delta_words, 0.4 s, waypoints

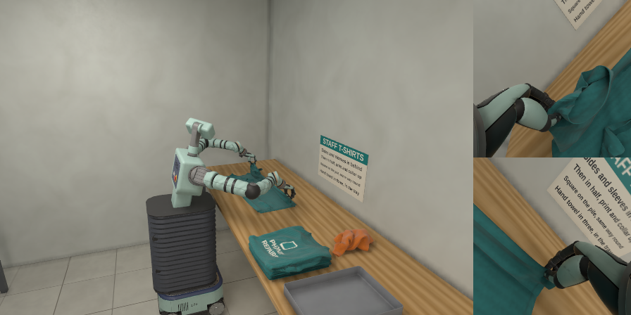R 338 899 1902, 15 99 5, 94 -16 29, 0, tips 13 39 102, 17 49 105, 3 46 103. L 116 830 2367, 18 98 5, -94 18 -29, 0, tips 15 -38 102, 19 -50 105, 4 -48 104. Base. Camera 960, 0 31 95, 100 1 0

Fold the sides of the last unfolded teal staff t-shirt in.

R left 18 down 11 near 5 tipaway 1 tipright 3t502512495i499487495m500498499 L left 33 down 35 near 10 tipaway 1 tipright 3t500488495i498512495m499504498 B501500500
